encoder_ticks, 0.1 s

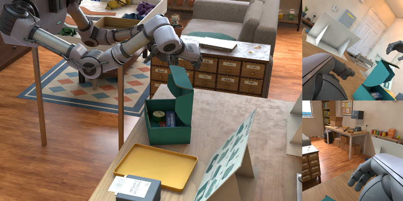R joints 61 -2 70 48 -97 -1, 675 -81 1126, -22 52 -82, 83 55 13, 45, tips 15 16 124, 23 76 125, 5 77 125, -13 77 122, -34 77 109. L joints 2 37 111 100 -48 19, 497 209 986, -2 -97 -26, -99 5 -12, 96, tips 15 12 123, 25 -101 126, 5 -107 125, -16 -106 122, -39 -100 104. Torso joints 440. Base. Camera 969 -1666 1781, -23 86 -46, 96 27 2
2740,2029,2845,2590,939,2033,45,15,16,124,23,76,125,5,77,125,-13,77,122,-34,77,109,2068,2466,3310,3182,1499,2261,96,15,12,123,25,-101,126,5,-107,125,-16,-106,122,-39,-100,104,440,0,0,2048

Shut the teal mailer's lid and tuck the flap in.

2744,2023,2791,2584,980,1996,45,15,16,124,23,76,125,5,76,125,-14,77,122,-34,78,109,2067,2467,3310,3183,1499,2261,96,16,13,123,26,-105,125,5,-106,126,-16,-106,122,-40,-102,103,440,0,0,2048
